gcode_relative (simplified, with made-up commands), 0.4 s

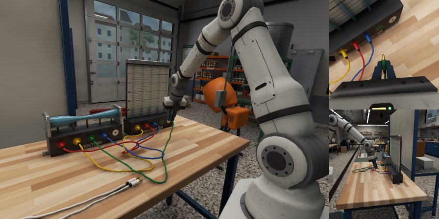R 578 -276 967, 28 -17 -95, -61 -79 -4, 12. Camera 93 450 1237, 57 -78 -25, -80 -60 6

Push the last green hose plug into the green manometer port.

G91 G1 X39.7 Y-46.1 Z-35.9 A-5.6 B3.0 C19.4 S0.4
